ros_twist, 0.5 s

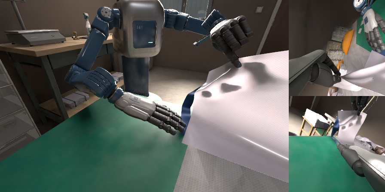R 786 -192 662, 7 17 -98, 41 89 18, 41, tips 79 147 106, 38 204 137, 6 216 146, -25 206 138, -57 175 121. L 853 113 939, 75 12 -65, -48 78 -41, 0, tips 18 -57 177, 24 -74 179, 9 -64 89, -14 -61 80, -31 -59 72. Camera 1182 -333 1062, -83 27 -49, 31 95 0

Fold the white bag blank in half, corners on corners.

right_twist: {linear: {x: -0.003, y: 0.042, z: 0.023}, angular: {x: 0.16, y: 0.19, z: -0.08}}
right_gripper: {position: 0.040}
right_thumb: {thumb_x: 0.000, thumb_y: 0.000, thumb_z: 0.000}
right_index: {index_x: 0.000, index_y: 0.000, index_z: 0.000}
right_middle: {middle_x: 0.001, middle_y: 0.009, middle_z: -0.009}
right_ring: {ring_x: 0.000, ring_y: 0.000, ring_z: 0.000}
right_little: {little_x: 0.000, little_y: 0.000, little_z: 0.000}
left_twist: {linear: {x: 0.001, y: -0.001, z: 0.000}, angular: {x: 0.00, y: 0.00, z: 0.00}}
left_gripper: {position: 0.000}
left_thumb: {thumb_x: 0.000, thumb_y: 0.000, thumb_z: 0.000}
left_index: {index_x: 0.000, index_y: 0.000, index_z: 0.000}
left_middle: {middle_x: 0.000, middle_y: 0.000, middle_z: 0.000}
left_ring: {ring_x: 0.000, ring_y: 0.000, ring_z: 0.000}
left_little: {little_x: 0.000, little_y: 0.000, little_z: 0.000}
